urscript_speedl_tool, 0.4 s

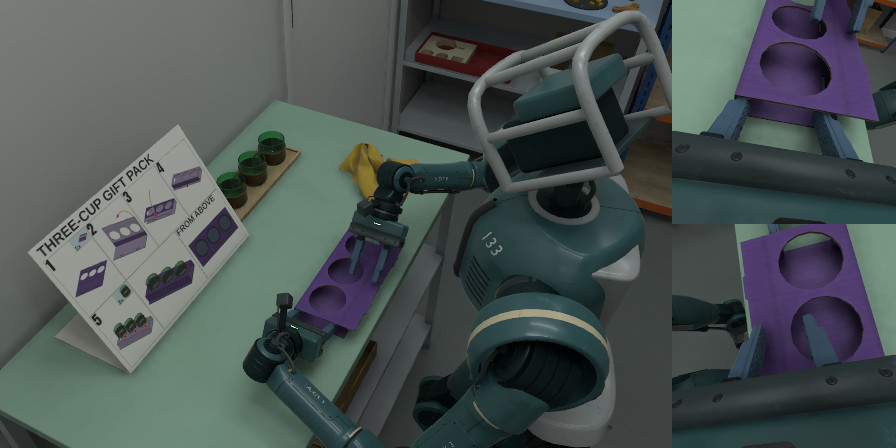R 64 1010 914, -30 74 -60, -90 -1 44, 42. L -37 1048 821, 40 47 79, 89 0 -45, 67. Base. Camera 1914, 0 69 72, 100 0 0

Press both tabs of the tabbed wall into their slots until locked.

speedl(in_tool([-0.008, -0.019, 0.019, 0.00, 0.00, 0.00]), a=5) # right
rq_move(158) # right
speedl(in_tool([0.000, 0.000, 0.000, 0.00, 0.00, 0.00]), a=5) # left
rq_move(98) # left
set_base([0.000, 0.000, 0.000])
